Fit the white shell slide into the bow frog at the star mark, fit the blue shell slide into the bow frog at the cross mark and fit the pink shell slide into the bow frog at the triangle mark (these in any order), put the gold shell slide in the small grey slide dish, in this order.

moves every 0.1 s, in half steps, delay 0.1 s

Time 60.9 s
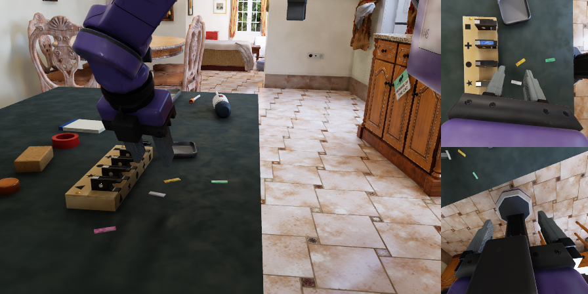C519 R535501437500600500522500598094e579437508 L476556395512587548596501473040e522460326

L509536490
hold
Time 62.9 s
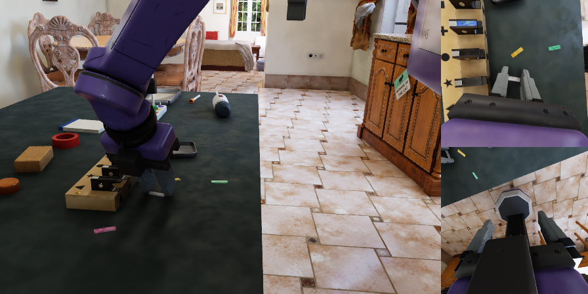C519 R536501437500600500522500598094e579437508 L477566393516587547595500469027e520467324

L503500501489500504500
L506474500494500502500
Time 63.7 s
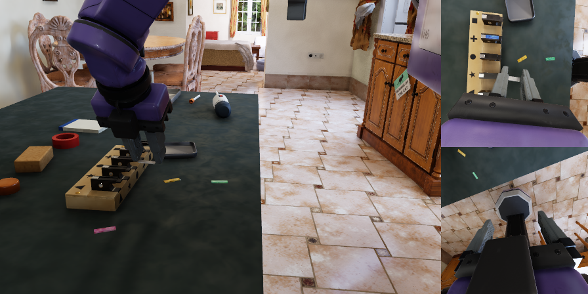C519 R536501437500600500522500598094e579437508 L472553394508587549599500484027e523458324

L478518503
L492512501500496500500
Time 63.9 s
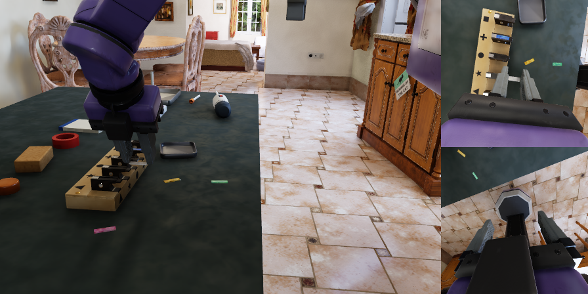C519 R535501437500600500522500598094e579437508 L469554395505587549600500491027e522459326

hold
hold
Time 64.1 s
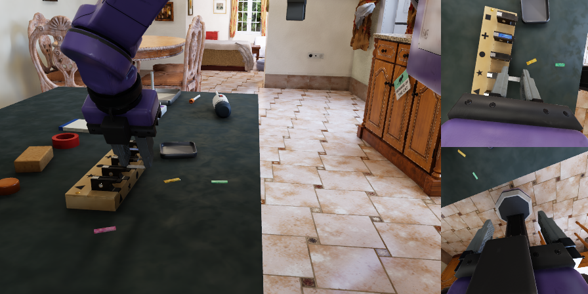C519 R535501437500600500522500598094e579437508 L468555395504587549600500492027e522460327

hold
L500502500
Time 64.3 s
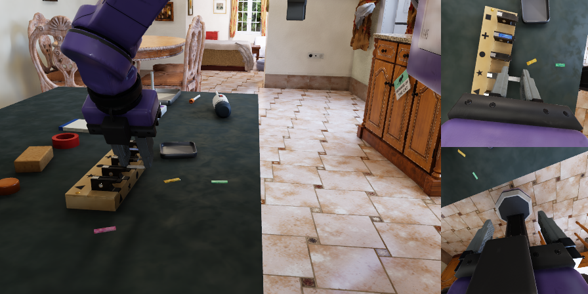C519 R535501437500600500522500598094e579437508 L468555395504587549600500492027e522460327

L500506500500502500500
L498506501
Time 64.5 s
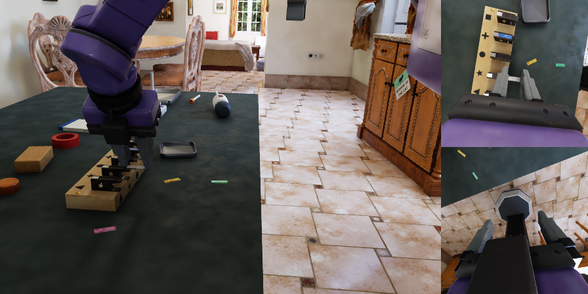C519 R535501437500600500522500598094e579437508 L468555395504587549600500492027e522460327

L498504501
L496502501
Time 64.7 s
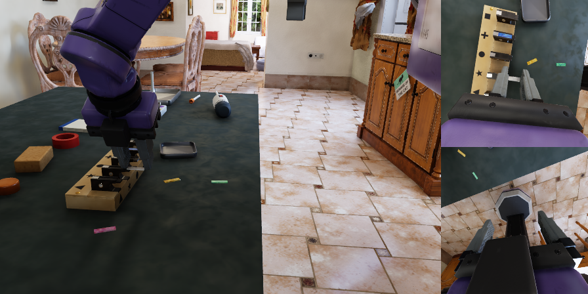C519 R535501437500600500522500598094e579437508 L468556395505587549600500491027e521460327

L496500501
L496500499
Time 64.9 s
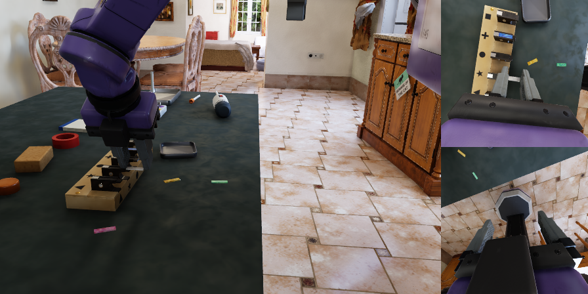C519 R535501437500600500522500598094e579437508 L468556395505587549600500491027e521460327

L494500500e499508496
hold
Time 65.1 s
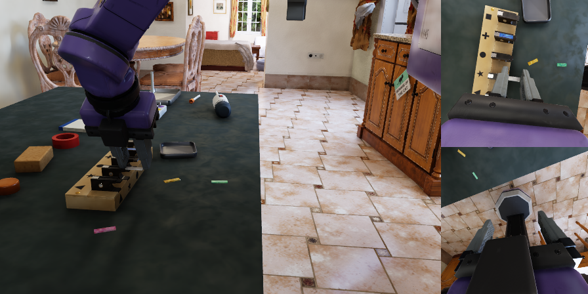C519 R535501437500600500522500598094e579437508 L468556395505587549600500491027e521461328

hold
hold
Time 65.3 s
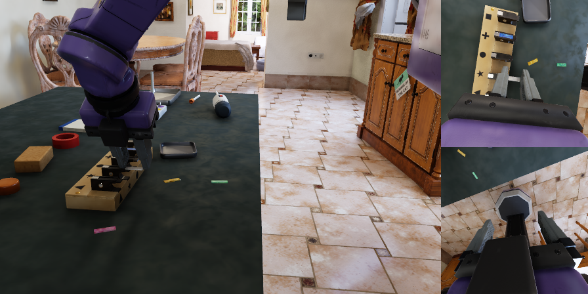C519 R536501437500600500522500598094e579437508 L468556395505587549600499491027e521462327

L500500500
L504500499
L504498499
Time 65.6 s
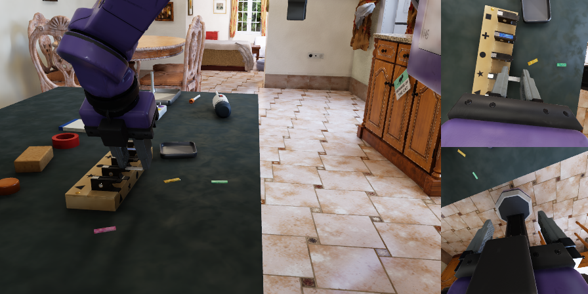C519 R536501437500600500522500598094e579437508 L468556395505587549600499491027e521462327

L504498499
hold
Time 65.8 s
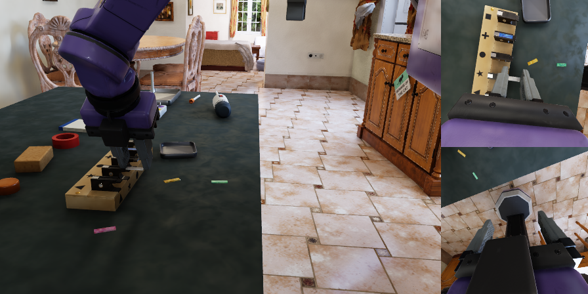C519 R535501437500600500522500598094e579437508 L468556395505587549600500491027e521461327

hold
hold
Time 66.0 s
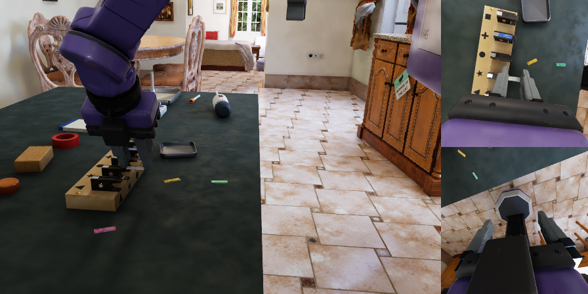C519 R535501437500600500522500598094e579437508 L468556395505587549600500491027e521461326

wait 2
L500502500
hold
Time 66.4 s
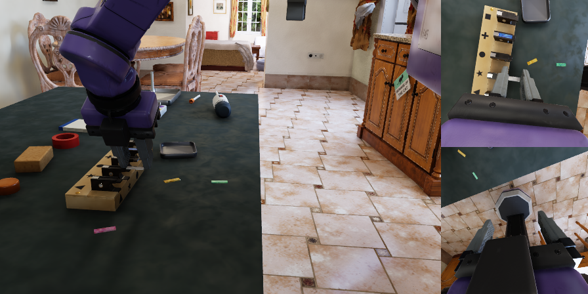C519 R535501437500600500522500598094e579437508 L468556395505587549600500491027e521461326

L498502501
L496500501
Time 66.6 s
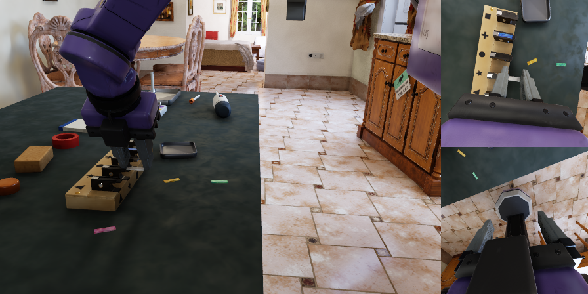C519 R535501437500600500522500598094e579437508 L468556395505587549600500491027e521461326

L494500500
L494500500
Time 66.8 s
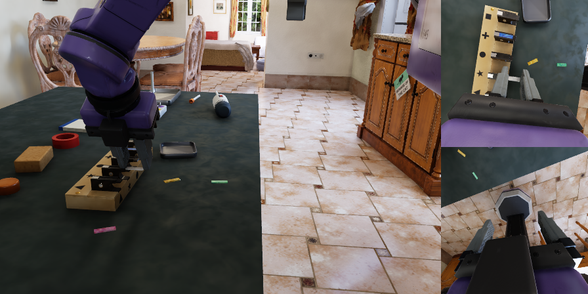C519 R535501437500600500522500598094e579437508 L468556395505587549600500491027e521461327

hold
hold
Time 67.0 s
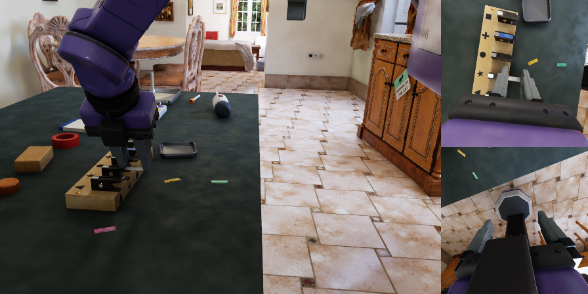C519 R536501437500600500522500598094e579437508 L468556395505587549600499491027e521461327

hold
L500500500
L504500499
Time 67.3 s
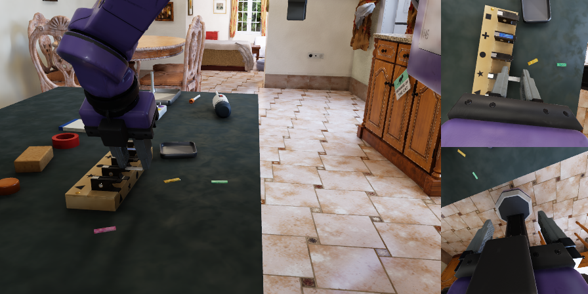C519 R536501437500600500522500598094e579437508 L468556395505587549600499491027e521462327

L504498499
L504498499
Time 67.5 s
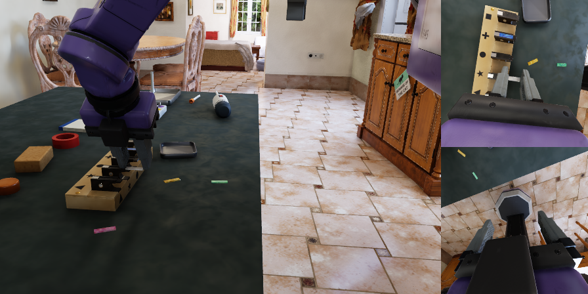C519 R535501437500600500522500598094e579437508 L468556395505587549600500491027e521461327

hold
hold
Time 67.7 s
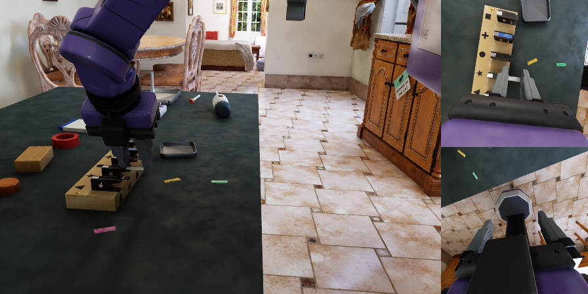C519 R535501437500600500522500598094e579437508 L468556395505587549600500491027e521461327

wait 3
L500502500
hold
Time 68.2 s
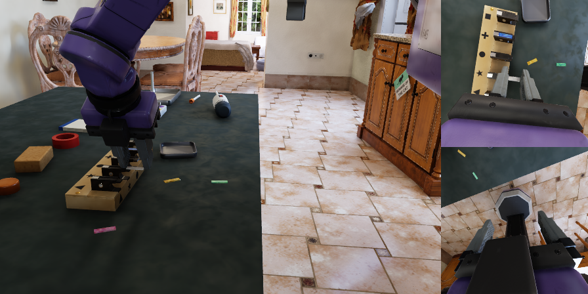C519 R535501437500600500522500598094e579437508 L468556395505587549600500491027e521461326

L498502501
L496500499
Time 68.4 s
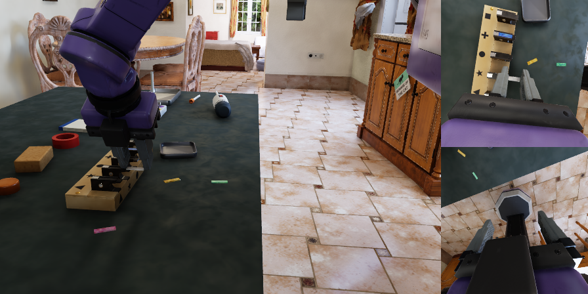C519 R535501437500600500522500598094e579437508 L468556395505587549600500491027e521461327

L494500500
L494500500
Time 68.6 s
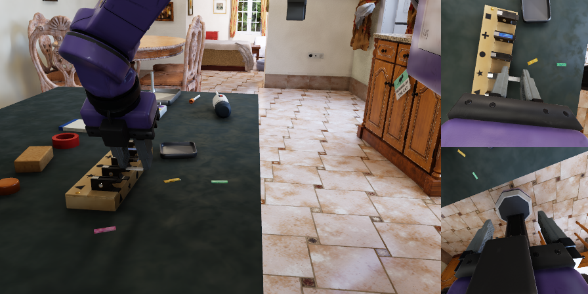C519 R535501437500600500522500598094e579437508 L468556395505587549600500491027e521461327

hold
hold
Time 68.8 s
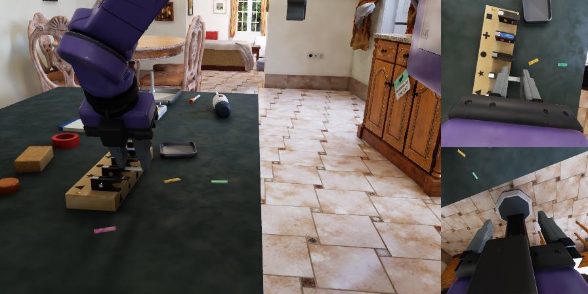C519 R535501437500600500522500598094e579437508 L467556395505587549600500491027e521461327

hold
L494500500
L488500502
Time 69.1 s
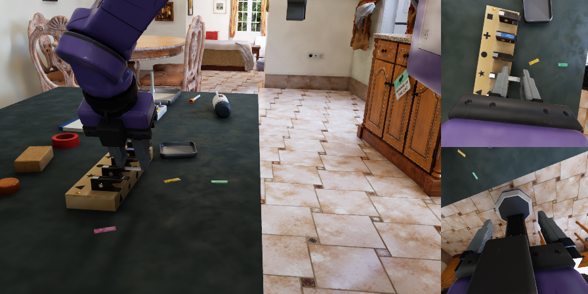C519 R535501437500600500522500598094e579437508 L467556395505587549600500491027e521462327

L485500501
L485500501500500500505
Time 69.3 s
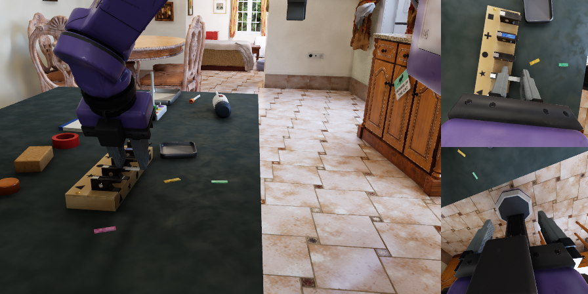C519 R535501437500600500522500598094e579437508 L466556395505587549600500491027e521462328

hold
L494500502501500502500
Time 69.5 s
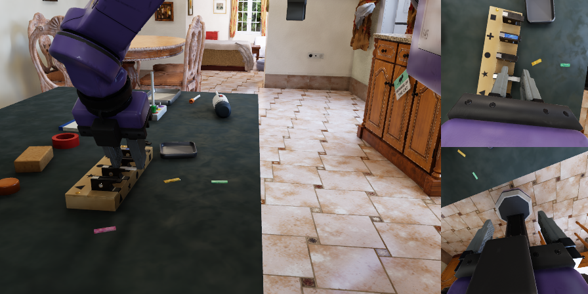C519 R535501437500600500522500598094e579437508 L465556395505587549600500491032e520463328

L498500501501500508500
L498498501500500513500
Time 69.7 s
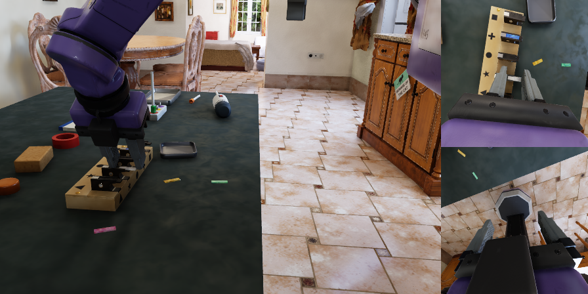C519 R535501437500600500522500598094e579437508 L464556395505587549600500491032e520463328

L496498501501500515500
L494498502502500512500
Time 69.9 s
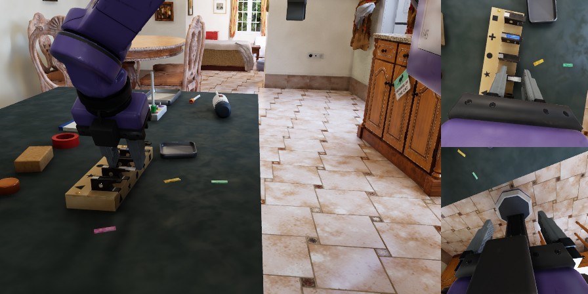C519 R535501437500600500522500598094e579437508 L464556395502587549600503491032e521462328

L492498501
L491498499
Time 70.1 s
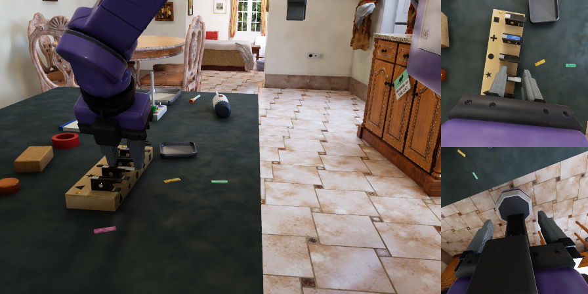C519 R535501437500600500522500598094e579437508 L464556395498587550599508491033e521461327

L489498499
L490500501
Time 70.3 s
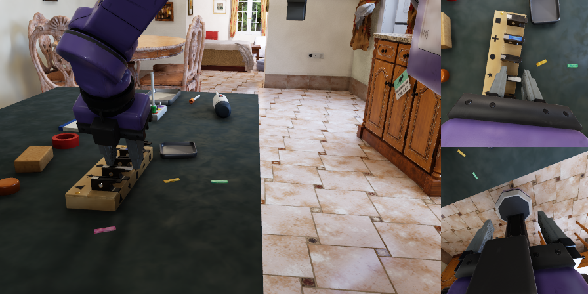C519 R535501437500600500522500598094e579437508 L463556395497587550599509491033e521461327

L488500502
L488500502
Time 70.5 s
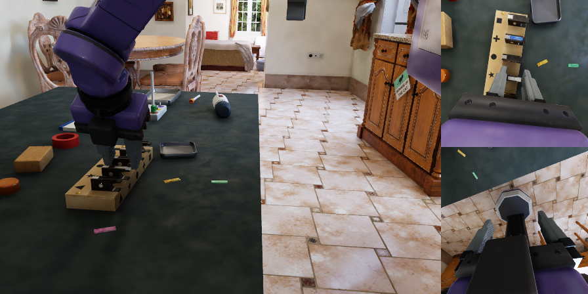C519 R535501437500600500522500598094e579437508 L462556395497587550599508491033e521462327

L487500500
L490500501
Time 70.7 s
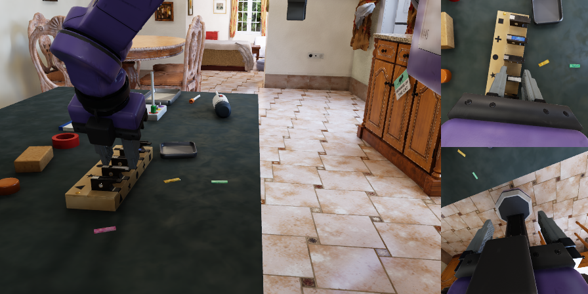C519 R536501437500600500522500598094e579437508 L461556395497587550599508491033e521462328

L492500501
hold
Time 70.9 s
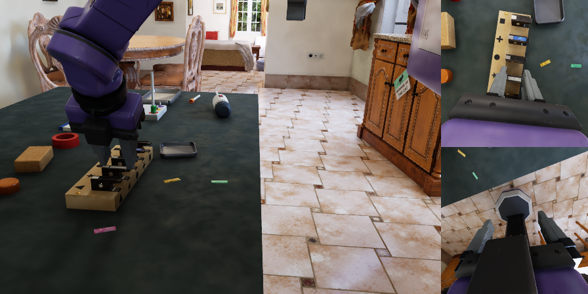C519 R535501437500600500522500598094e579437508 L460556395497587550599508491033e520463328

hold
L502492499
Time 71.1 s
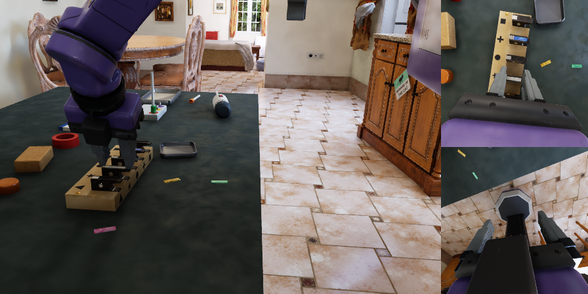C519 R536501437500600500522500598094e579437508 L460556395497587550599508491033e520463328

L507484496500498500507
L507478472499488498500
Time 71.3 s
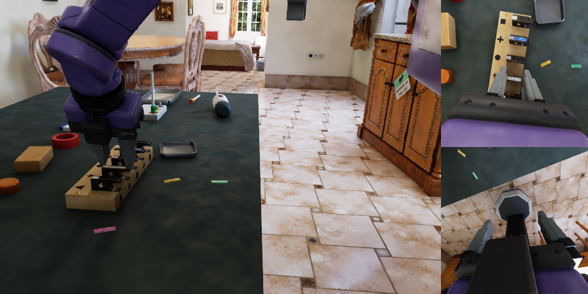C519 R535501437500600500522500598094e579437508 L460555395497587550599508491032e520463328

L507478441501474496500
L507486401501458491500e537468435
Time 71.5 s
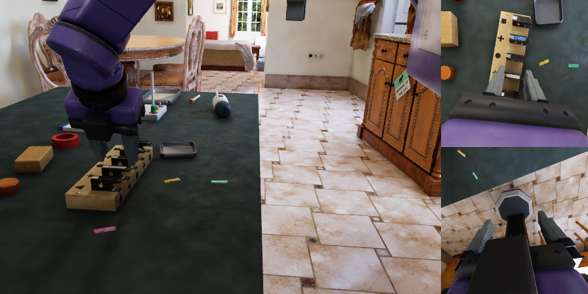C519 R535501437500600500522500598094e579437508 L461553393496587550600508495040e521461327

L509502377502448489500e542476425
L510526379502448489500e536490433
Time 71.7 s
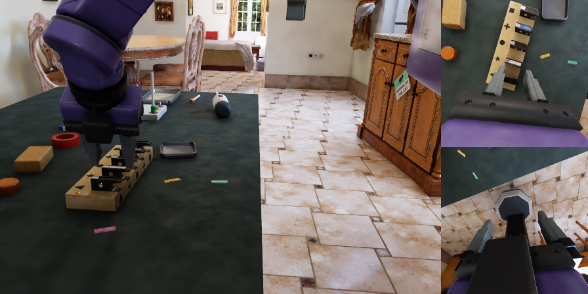C519 R535501437500600500522500598094e579437508 L461552383491587549599505509040e524457322

R500500500 L508544400501458491500e523506450
L505554435501472496500e507518472
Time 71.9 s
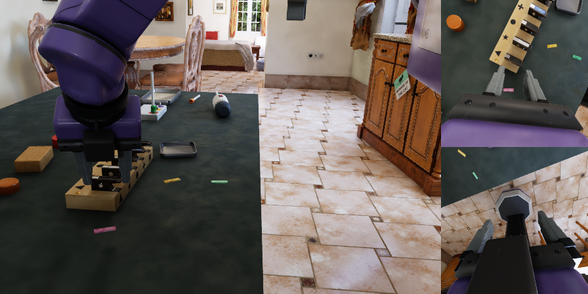C519 R535501437500600500522500598094e579437508 L462554372486586548597502525040e528456315

L503552465499486498500e497524486
L502536487499494498500
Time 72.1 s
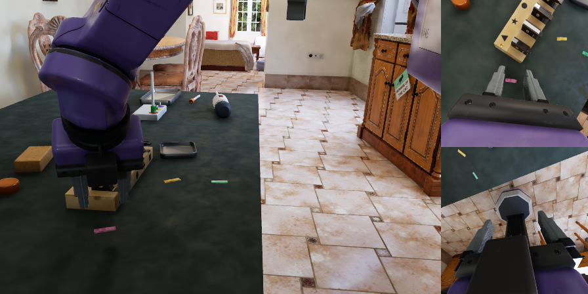C519 R535501437500600500522500598094e579437508 L463559367483586547594500533040e529457311

hold
hold
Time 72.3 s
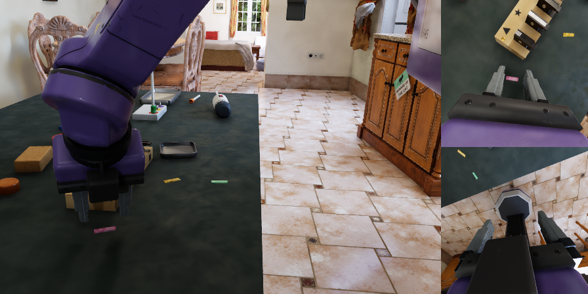C519 R535501437500600500522500598094e579437508 L463562366483587547594500534040e529460311

hold
hold
hold
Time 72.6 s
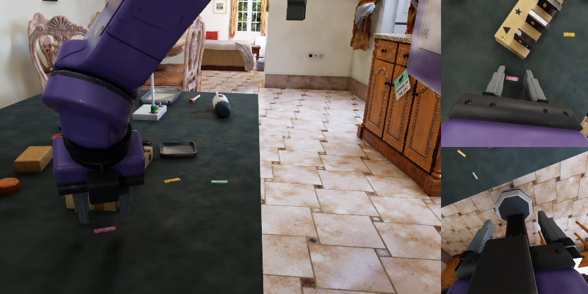C519 R535501437500600500522500598094e579437508 L463562366483587547594500534040e528460311

L499512498500500500494
L499522498
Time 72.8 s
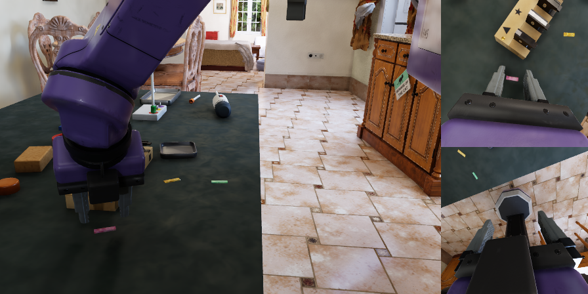C519 R535501437500600500522500598094e579437508 L463563366483587547594500534038e528460311

L499524498
L500518500
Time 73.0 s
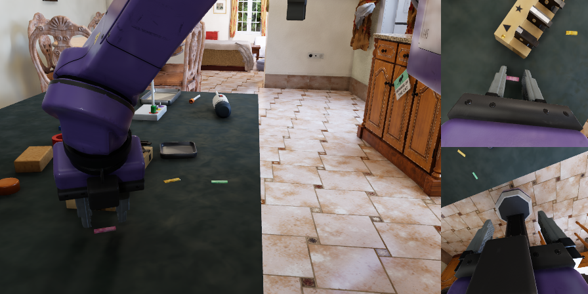C519 R535501437500600500522500598094e579437508 L463565366483587547594500534034e528461311

L500510500
hold
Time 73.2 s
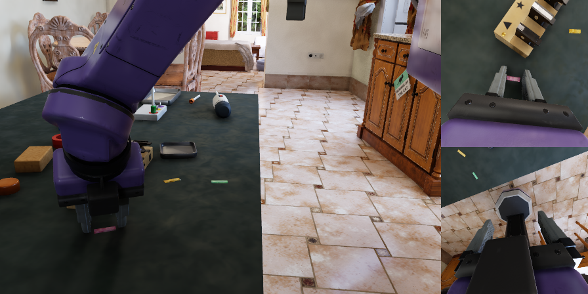C519 R535501437500600500522500598094e579437508 L462566366483587547594500534034e527462311

hold
hold
